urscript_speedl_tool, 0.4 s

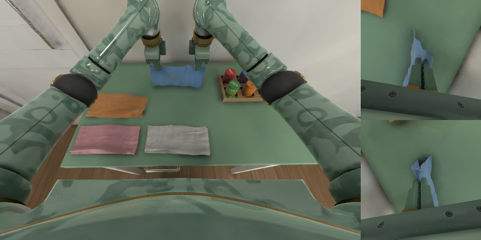R 77 353 448, 1 99 15, -2 15 -99, 3. L -99 359 454, 0 99 15, 1 -15 99, 2. Base. Head 0 62. Camera 1284, 0 88 47, 100 0 0

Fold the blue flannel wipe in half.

speedl(in_tool([0.000, 0.024, -0.047, 0.11, -0.02, 0.00]), a=5) # right
rq_move(250) # right
speedl(in_tool([0.003, -0.035, -0.056, -0.12, 0.00, 0.00]), a=5) # left
rq_move(255) # left
set_base([0.000, 0.000, 0.000])
set_head([0.00, 0.00])
